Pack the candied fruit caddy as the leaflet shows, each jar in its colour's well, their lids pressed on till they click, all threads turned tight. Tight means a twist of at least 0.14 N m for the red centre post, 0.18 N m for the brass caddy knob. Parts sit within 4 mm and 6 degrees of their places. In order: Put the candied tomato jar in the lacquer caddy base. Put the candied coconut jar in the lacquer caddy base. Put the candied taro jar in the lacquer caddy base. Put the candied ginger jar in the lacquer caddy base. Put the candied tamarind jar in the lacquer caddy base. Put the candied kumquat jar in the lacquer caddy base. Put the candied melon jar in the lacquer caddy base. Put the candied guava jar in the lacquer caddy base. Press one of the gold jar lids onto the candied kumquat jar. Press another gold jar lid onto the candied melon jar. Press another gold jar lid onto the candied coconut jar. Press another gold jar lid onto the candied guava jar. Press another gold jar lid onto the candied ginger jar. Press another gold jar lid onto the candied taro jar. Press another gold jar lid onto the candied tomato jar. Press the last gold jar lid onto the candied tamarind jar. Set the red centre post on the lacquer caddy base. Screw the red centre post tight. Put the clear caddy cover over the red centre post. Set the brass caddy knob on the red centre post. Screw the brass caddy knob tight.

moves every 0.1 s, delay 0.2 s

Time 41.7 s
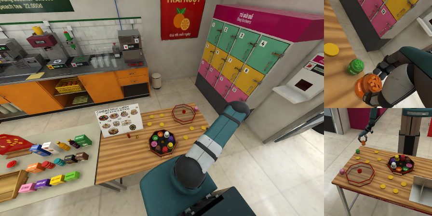C548 R623728372501600500571499570041t515518624i522574625m504574625e586592330 E475548

R444500508500489500500
R444500508500489500500
R444500509500489501500
R445500509500489501500
R444500509500488501500
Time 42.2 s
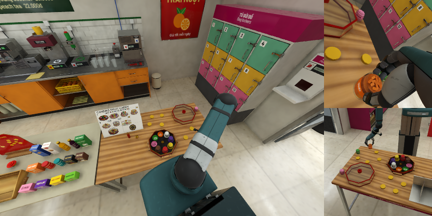C548 R595728376501600500557499582041t515518624i522574625m504574625e574588339 E475548

R444500509500487500500
R443500508500487500500
R444500508500487501500
R444500508500487501500
R444500509500486500500
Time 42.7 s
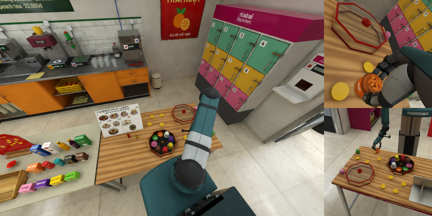C548 R566728380501600500537500593041t515518624i522574625m504574625e558588348 E475548

R443500508500486500500
R443500508500486501500t503520496i499487498
R443500508500486501500
R443500507500486500500
R443500507500486500500
